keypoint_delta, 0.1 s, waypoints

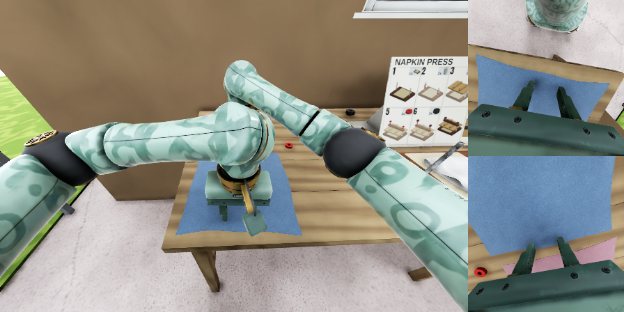R 15 326 414, 0 100 0, -100 0 2, 44. L 8 327 174, 0 100 -1, -100 0 1, 45. Base. Head -3 41. Camera 361, 0 66 75, 100 0 0

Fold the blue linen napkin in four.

R500502500 L500502500 B500500500 E501500
